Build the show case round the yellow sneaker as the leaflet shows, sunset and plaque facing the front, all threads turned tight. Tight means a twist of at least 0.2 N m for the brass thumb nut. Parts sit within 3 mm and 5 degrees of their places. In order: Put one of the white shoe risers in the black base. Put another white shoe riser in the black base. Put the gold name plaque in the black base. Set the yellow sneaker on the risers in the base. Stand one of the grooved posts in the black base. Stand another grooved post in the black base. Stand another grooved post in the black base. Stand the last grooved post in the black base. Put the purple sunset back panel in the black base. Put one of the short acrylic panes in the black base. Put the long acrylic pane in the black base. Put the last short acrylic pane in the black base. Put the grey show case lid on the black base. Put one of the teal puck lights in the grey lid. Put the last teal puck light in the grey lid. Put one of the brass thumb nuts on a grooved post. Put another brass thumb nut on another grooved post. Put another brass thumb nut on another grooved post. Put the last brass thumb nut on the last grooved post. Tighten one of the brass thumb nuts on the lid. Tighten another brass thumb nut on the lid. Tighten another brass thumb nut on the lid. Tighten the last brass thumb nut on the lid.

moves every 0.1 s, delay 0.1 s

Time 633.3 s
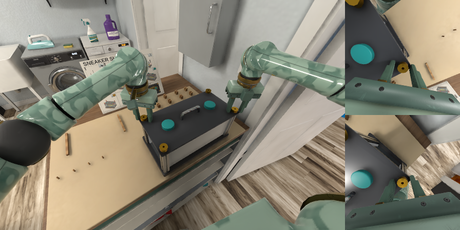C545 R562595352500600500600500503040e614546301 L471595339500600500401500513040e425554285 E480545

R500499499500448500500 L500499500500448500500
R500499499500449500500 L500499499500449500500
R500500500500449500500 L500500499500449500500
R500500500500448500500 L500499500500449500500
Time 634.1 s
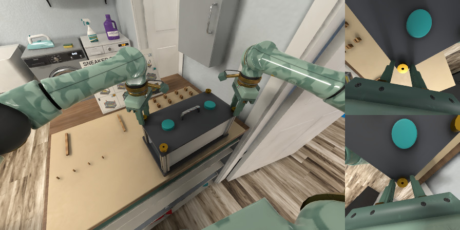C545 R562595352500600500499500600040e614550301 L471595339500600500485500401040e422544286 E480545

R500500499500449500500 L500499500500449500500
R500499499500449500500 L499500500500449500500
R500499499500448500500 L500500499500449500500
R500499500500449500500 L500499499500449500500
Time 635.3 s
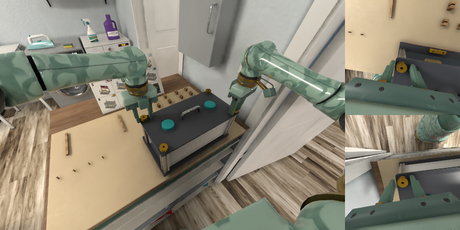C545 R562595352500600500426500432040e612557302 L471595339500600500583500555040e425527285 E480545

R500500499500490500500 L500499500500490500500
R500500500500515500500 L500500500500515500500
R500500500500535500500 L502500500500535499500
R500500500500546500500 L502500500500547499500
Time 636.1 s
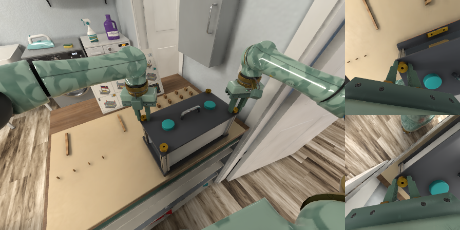C545 R562595352500600500400500499026e613554302 L470595340499600500599501486024e423532285 E480545

R500500499500551500500 L501500500500553499500
R500500499500552500500 L501500500500553499500
R500500499500551500500 L501500500500552499500
R500500500500551500500 L501500500500552499500
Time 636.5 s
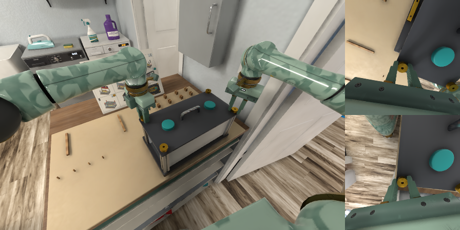C545 R562595352500600500428500569026e613551301 L470595339500600500560500420024e422538286 E480545

R500500500500551501500 L501500500500552500500
R500500500500552501500 L501501500500552500500
R500500500500552500500 L501501500500553500500
R500500500500551500500 L501501500500553500500
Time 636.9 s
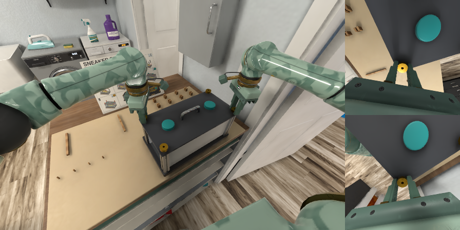C545 R562595352500600500506500600026e614549301 L471595340500600500478500403024e422545286 E480545

R500500500499551500500 L501501500500552500500
R500500500499551500500 L501501500500552500500
R500500500500552500500 L501501500500553500500
R500500500500552500500 L501501500500553500500
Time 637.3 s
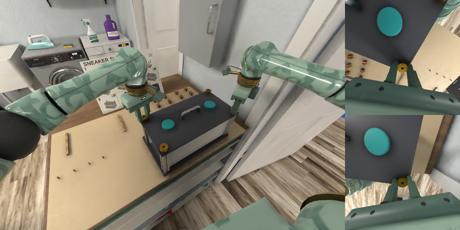C545 R562595352500600500574500567025e614548302 L470595340500600500415500447024e423550285 E480545

R500500500500551500500 L501501500500552500500
R500500499500551500500 L501501500500552500500
R500500499500552500500 L501501500500552500500
R500501499500551500500 L501501500500552500500
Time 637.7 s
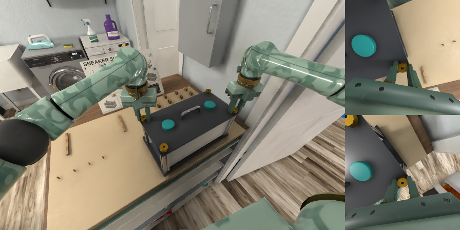C545 R562595352500600500600500506025e614547301 L470595339500600500401500511024e424554285 E480545

R500501500500551500500 L501501500500553500500
R500501500500551500500 L501501500500553500500
R500501500500552500500 L501501500500553500500
R500501499500551500500 L502501499500551500500
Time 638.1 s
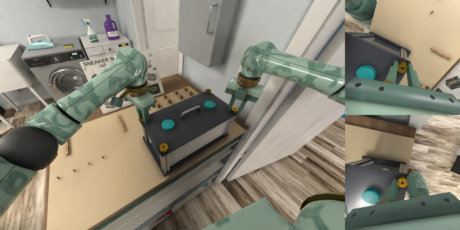C545 R562595352501600500575500434025e614545302 L470595340500600500438500578024e427558285 E480545

R500501499500545500500 L502501499499546500500
R500501499500536500500 L502501499499538499500
R500500500500521500500 L502501499500522499500
R500500500500508500500
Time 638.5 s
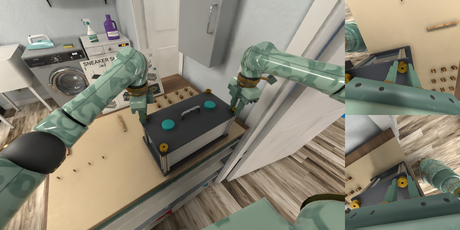C545 R562595352501600500524500403024e614544301 L470595340500600500494500600024e429562284 E480545

hold
L502501499500501500500
hold
L500500500500500500500
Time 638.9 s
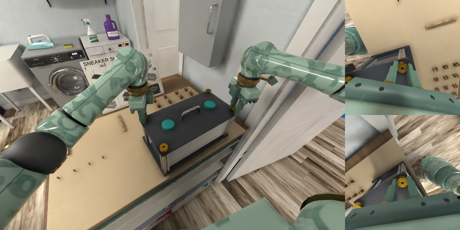C545 R562595352501600500521500402024e614544302 L470595340499600500496500600024e429562284 E480545

hold
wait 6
R501500499500498500516 L500500500500498500516
R500500499500489500500 L501500499500490499500
R500500500500478500500 L501501499500478499500
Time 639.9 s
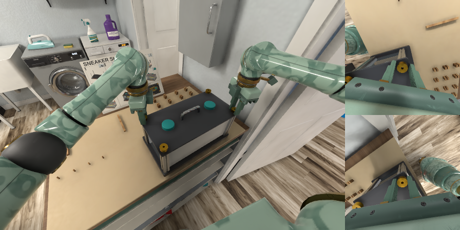C545 R562595352501600500524500403039e614544301 L470595340500600500493500600040e429562284 E480545

R500500500500465501500 L501500499500464500500
R500499499500454501500 L500500500500454500500
R500499499501450500500 L500500500500450500500
R500499500501449500500 L500499500500449500500
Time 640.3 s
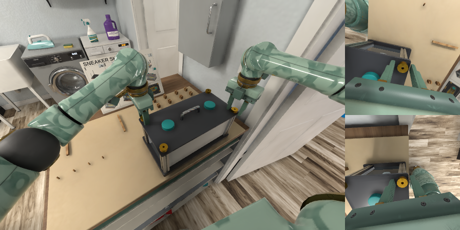C545 R562595352500600500579500439040e614545301 L471595340500600500433500574040e426558285 E480545

R500500500500449500500 L500499499500449500500
R500500500500449500500 L499499499500449500500
R500500499500449500500 L500499500500449500500
R500499499500449500500 L500499500500449500500
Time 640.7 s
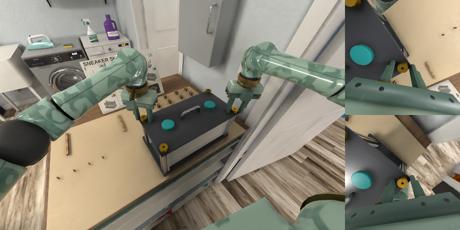C545 R562595352500600500600500502040e614547301 L470595339500600500401500516040e424554285 E480545

R500499499500449500500 L500499500500449500500
R500499500501449500500 L500500499500449500500
R500500500501449500500 L499500499500449500500
R500500499500449500500 L500499500500449500500
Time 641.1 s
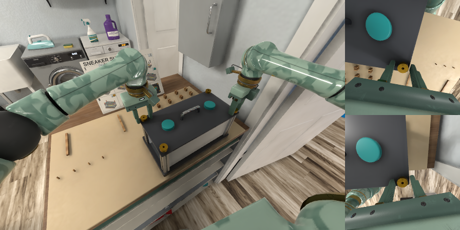C545 R562595352500600500563500577040e614548301 L470595340500600500424500435040e423548285 E480545

R500499499500449500500 L500499500500449500500
R500500500500449500500 L500499499500449500500
R500500500501450500500 L500499499500449499500
R499499500501449500500 L500499499500448500500
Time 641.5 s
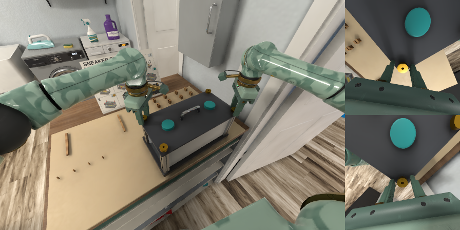C545 R562596352499600499501501600040e614550301 L471595339500600500482500402040e422544286 E480545

R500499499501449500500 L500499499500449500500
R500500499500450500500 L500499500500449500500
R500500500500456499500 L500499500500449499500
R500499500500464500500 L500499500500449499500
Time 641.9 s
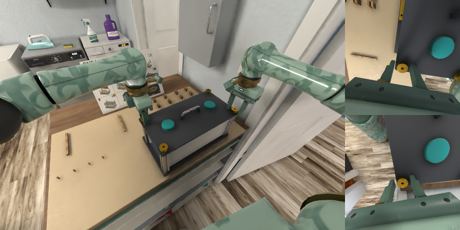C545 R562596352500600500427500569040e613552302 L470595340500600501564500423040e422537285 E480545

R500499499500479500500 L500500499499449500500
L500499499499449500500
L500499500500449500500
R500500500500500500500 L500499500500449500500
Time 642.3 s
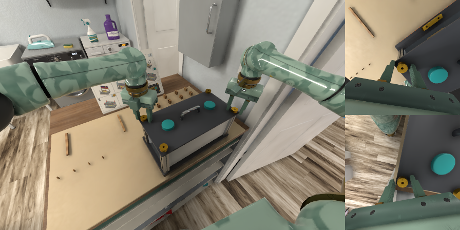C545 R562595352500600500416500554040e613553302 L470595340500600500598500480040e423533285 E480545

L500499499500449500500
L500499499500450500500
L500499500500455500500
R500499499500502500460 L500499500500465500460
